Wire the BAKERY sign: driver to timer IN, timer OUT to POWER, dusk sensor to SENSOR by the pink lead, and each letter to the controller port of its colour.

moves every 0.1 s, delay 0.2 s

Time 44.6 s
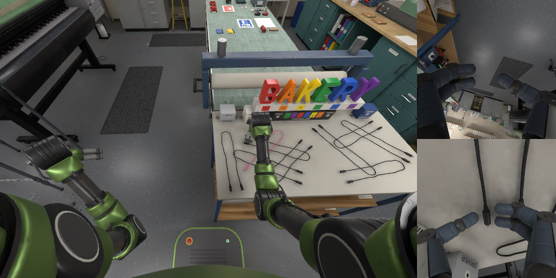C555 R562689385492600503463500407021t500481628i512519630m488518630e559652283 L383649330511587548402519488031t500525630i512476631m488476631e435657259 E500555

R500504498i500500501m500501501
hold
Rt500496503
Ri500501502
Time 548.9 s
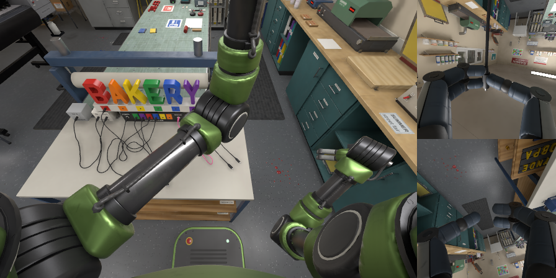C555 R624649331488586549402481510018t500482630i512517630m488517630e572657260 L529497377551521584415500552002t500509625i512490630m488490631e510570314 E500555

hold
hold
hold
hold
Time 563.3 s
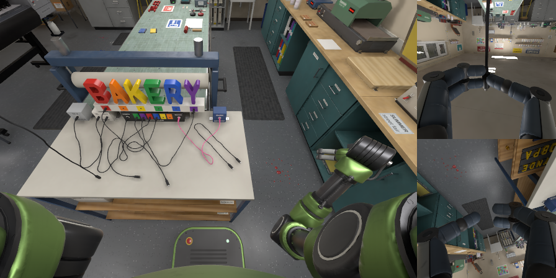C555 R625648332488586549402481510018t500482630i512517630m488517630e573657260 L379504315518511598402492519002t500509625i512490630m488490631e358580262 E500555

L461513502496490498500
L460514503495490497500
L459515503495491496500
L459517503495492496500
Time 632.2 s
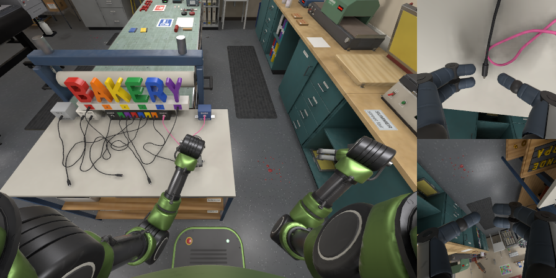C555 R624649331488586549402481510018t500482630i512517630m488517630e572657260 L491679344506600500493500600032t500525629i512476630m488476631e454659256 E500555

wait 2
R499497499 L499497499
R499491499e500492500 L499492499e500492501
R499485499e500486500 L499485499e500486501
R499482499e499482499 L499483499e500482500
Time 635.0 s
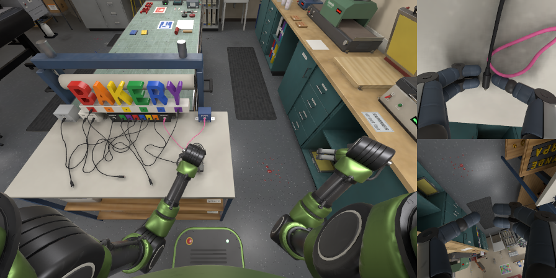C555 R624649332488586549402481510018t500482630i512517630m488517630e572657261 L491693344507600501493499600016t500516627i512484629m488482630e452659251 E500555

Lt500502504i500501502m500504500
Lt500498502i500503501m500505500
Lt500497502i500504501m500505500
Lt500497502i500504501m500505500
Lt500497502i500504501m500505500
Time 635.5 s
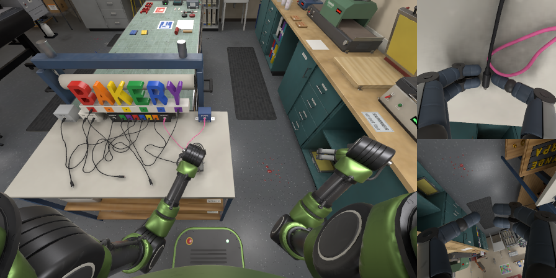C555 R624649332488586549402481510018t500482630i512517630m488517630e572657261 L491692344507600502493499600013t500515628i512485630m488485631e452659251 E500555

Lt500497502i500504501m500505500
Lt500501501i500500501m500501499
Lt500499499i500501499m500502498
Lt500496498i500503498m500504497
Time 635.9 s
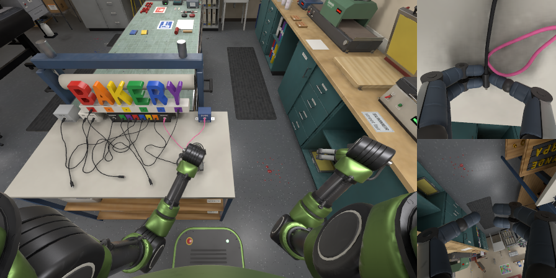C555 R624649332488586549402481510018t500482630i512517630m488517630e572657261 L491692344507600501493499600007t500512628i512488630m488488632e452659251 E500555

Lt500495498m500505497
hold
hold
hold
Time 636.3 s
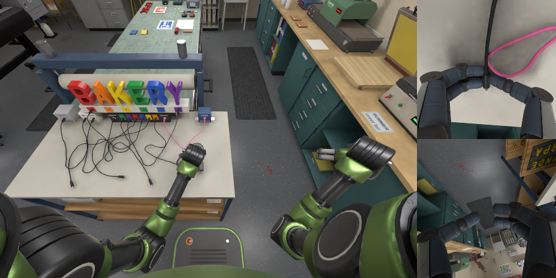C555 R624649332488586549402481510018t500482630i512517630m488517630e572657261 L492693344507600501493499600006t500512627i512489629m488489630e452659251 E500555

hold
L499503498t500497500m500504499
L499500498t500498501i500501501m500503499
L499498499
L499496499t500499501
L499496499t500499500m500503499
Lt500498499i500503499
hold
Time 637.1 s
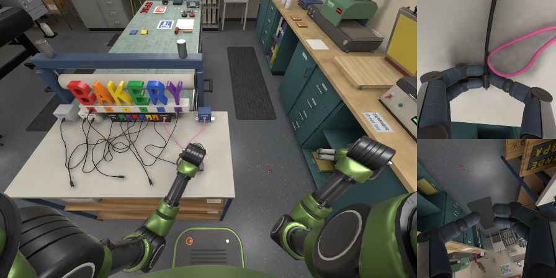C555 R624649332488586549402481510018t500482630i512517630m488517630e573657260 L492692344507600500493500600006t500512628i512488630m488489631e452659251 E500555

Li500502499
hold
hold
Lt500492495i500506497m500507496
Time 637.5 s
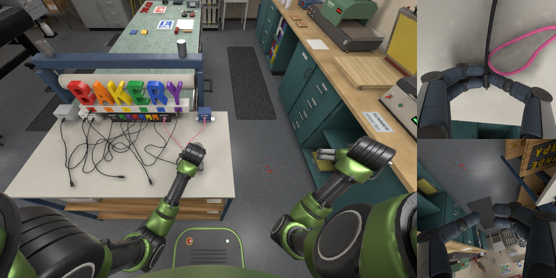C555 R624649331488586549402481510018t500482630i512517630m488517630e573657260 L491692343507600500493500600006t500512628i512489630m488489631e452659251 E500555

Lt500485490i500511494m500513493
Lt500480484i500516490m500517489
Li500516490m500518489
hold
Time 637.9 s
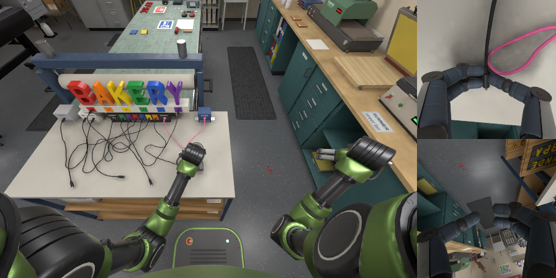C555 R624649331488586549402481510018t500482630i512517630m488517630e573657260 L491692343507600500493500600003t500510627i512489630m488489631e452659251 E500555

Lt500484488
Lt500484489m500519488
hold
hold
L500496499
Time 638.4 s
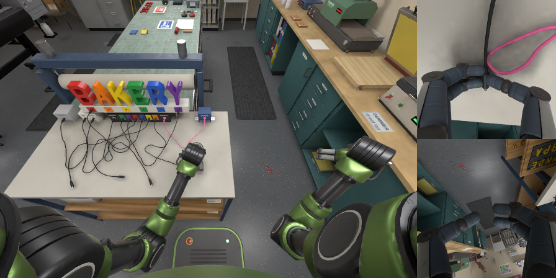C555 R624649331488586549402481510018t500482630i512517630m488517630e572657260 L491692343507600500493500600002t500508625i512489630m488489631e452659251 E500555

L500492499
L500486500
L498480500500499500500
L494471502500496500500
L486463506499492500500
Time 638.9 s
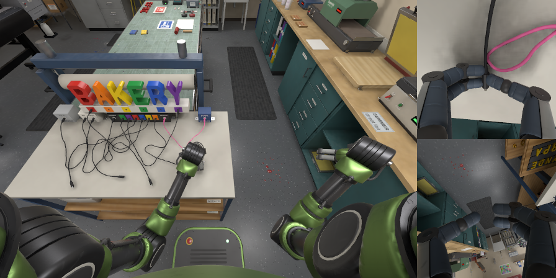C555 R624649331488586549402481510018t500482630i512517630m488517630e573657260 L492690343507600500493500600002t500508625i512489630m488489631e452659252 E500555

L471458515498485500500
L455458523497479500500
L442463530497474500500
L434470534497471501500
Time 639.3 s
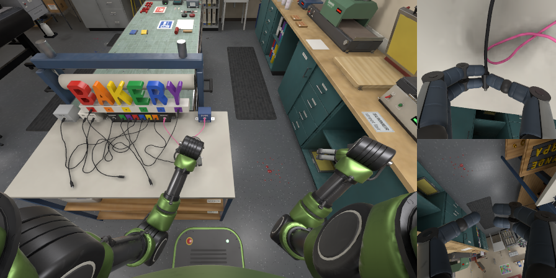C555 R624649331488586549402481510018t500482630i512517630m488517630e572657260 L488680345507600500486501599002t500508625i512489630m488489631e454659256 E500555

L430477536497471501500
L428482537497471501500
L428485538498471501500
L428488538498471501500
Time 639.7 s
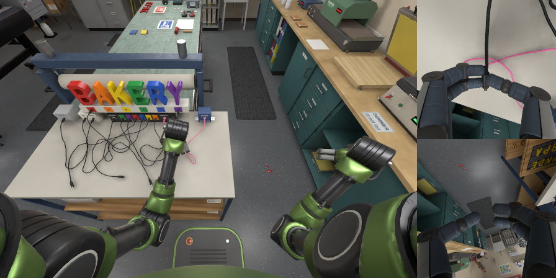C555 R624649331488586549402481510018t500482630i512517630m488517630e573657260 L469669355507600499457504590002t500508625i512489630m488489631e454656268 E500555

L427490538498471501500
L427492539498471501500
L427493539498471501500
L428495539499471501500
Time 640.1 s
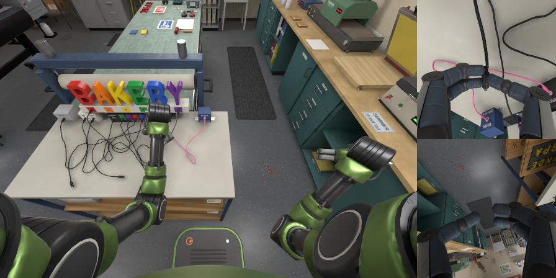C555 R624649331488586549402481510018t500482630i512517630m488517630e573657260 L447665367507600498431507573002t500508625i512489630m488489631e450652281 E500555

L428497539499471501500
L428498539499471501500
L429500540498470502500
L432501539498470502500
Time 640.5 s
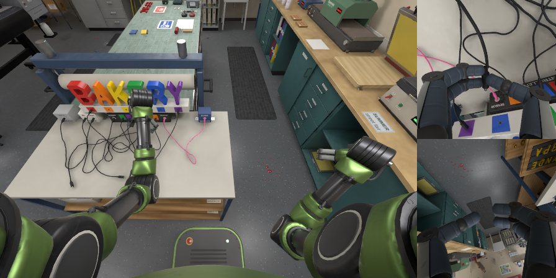C555 R624649331488586549402481510018t500482630i512517630m488517630e573657260 L424664380508600498412508547002t500508625i512489630m488489631e443644295 E500555

L444503535499473502500
L457504528500478502500
L475504518500486501500
hold
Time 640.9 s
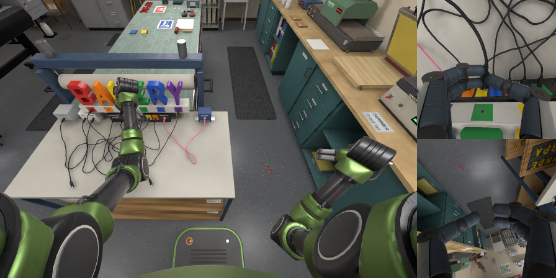C555 R624649331488586549402481510018t500482630i512517630m488517630e573657260 L402664392508600497402508516002t500508625i512489630m488489631e434631309 E500555

hold
hold
L500499499
hold
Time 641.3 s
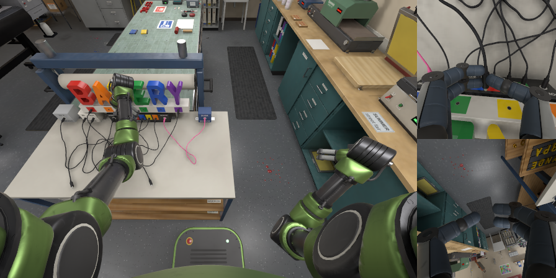C555 R624649331488586549402481510018t500482630i512517630m488517630e573657260 L396666397507600498400507504002t500508625i512489630m488489631e431624315 E500555

B500501500
B500509500
B500523500
B500539499
B500550499
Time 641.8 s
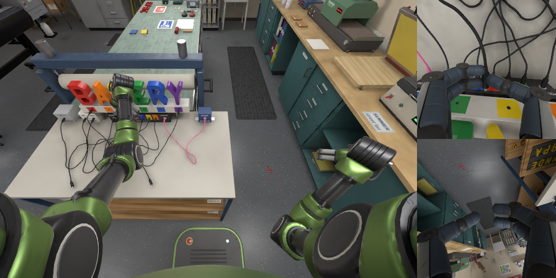C555 R624649331488586549402481510018t500482630i512517630m488517630e572657260 L396665397507600498400507504002t500508625i512489630m488489631e430625315 E500555

B499557499
B499557500
B500552499
B500540499
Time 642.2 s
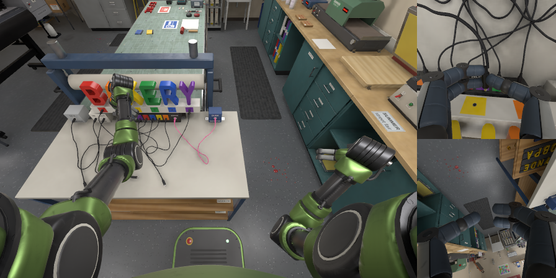C555 R624648331488587549402481510018t500482630i512517630m488517630e572657259 L395666397507600498400507504002t500508625i512489630m488489631e430624315 E500555

B500525500
hold
hold
hold
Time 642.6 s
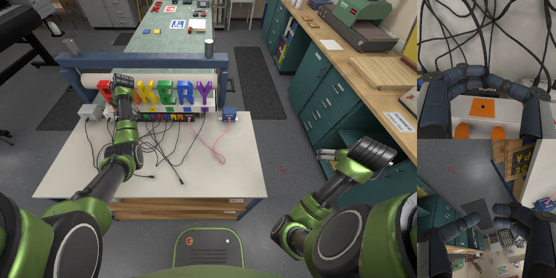C555 R626648331489587549402482510018t500482630i512517630m488517630e575657260 L398666397508600498400508504002t500508625i512489630m488489631e433625315 E500555

hold
hold
hold
hold
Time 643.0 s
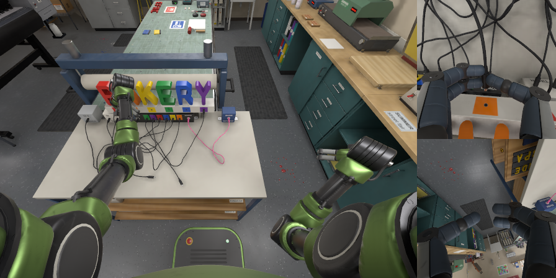C555 R624649331488586549402481510018t500482630i512517630m488517630e571657260 L396665397507600498400507504002t500508625i512489630m488489631e429625315 E500555

hold
hold
hold
hold
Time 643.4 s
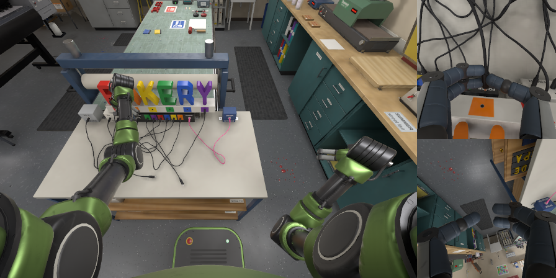C555 R625648331488587549402481510018t500482630i512517630m488517630e573657260 L396666397507600498400507504002t500508625i512489630m488489631e431625315 E500555

hold
L500500507502501500500
L502501515504502500500
L502501521504503500500
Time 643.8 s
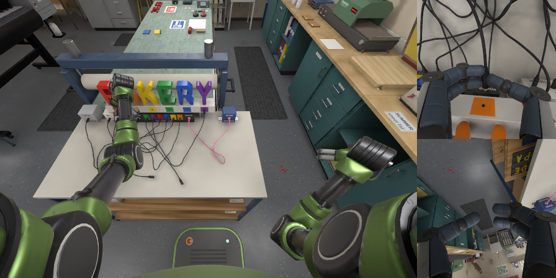C555 R624649331488586549402481510018t500482630i512517630m488517630e573657260 L396666397507600498400507504002t500508625i512489630m488489631e431625315 E500555

L502500522504502500500
L501500518
L501499514
L501499510
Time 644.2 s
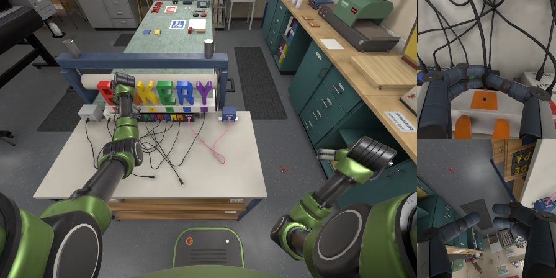C555 R624649331488586549402481510018t500482630i512517630m488517630e573657260 L396666403507600501400507507002t500508625i512489630m488489631e430621317 E500555

L500498508
L500498507
L500498507
L501498508
